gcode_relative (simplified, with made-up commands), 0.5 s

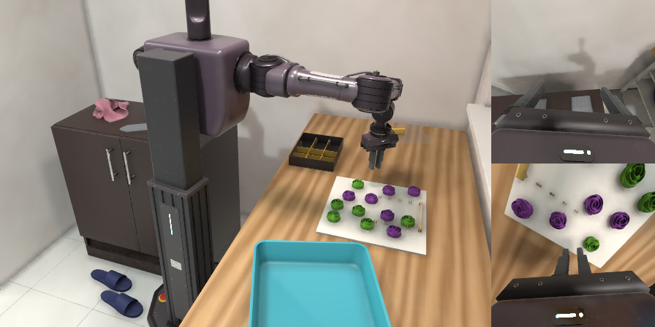R 358 -504 99, 1 0 -100, -74 67 0, 15. L 571 344 234, 73 18 -66, 8 -98 -18, 110. Base. Camera -956 -776 809, 75 46 -48, 51 -86 -2

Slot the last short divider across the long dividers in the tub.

T1 G91 G1 X-69.4 Y-121.4 Z-1.9 A0.1 B0.3 C-24.2 S14.8
